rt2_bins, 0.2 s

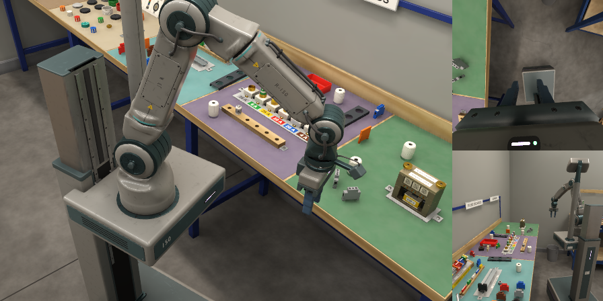R 468 120 202, 0 0 -100, 0 -100 0, 38. Base. Camera 696 -658 968, -41 67 -62, 84 53 3

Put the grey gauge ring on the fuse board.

0 128 129 128 128 128 128 166 100 127 141
